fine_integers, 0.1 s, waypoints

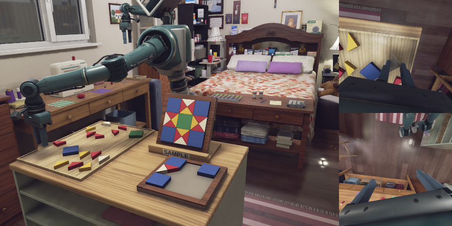R 343 -330 380, 0 0 -100, 0 100 0, 110. L 438 610 60, 0 0 -100, 89 -46 0, 27. Base. Camera -173 1464 461, 13 -94 -31, -99 -13 -3
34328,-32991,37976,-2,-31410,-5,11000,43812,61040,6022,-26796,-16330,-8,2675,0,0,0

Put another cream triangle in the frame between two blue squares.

34308,-32981,38028,-2,-31417,0,11000,34141,62181,7683,-24244,-19992,91,2089,-27,-3,-3
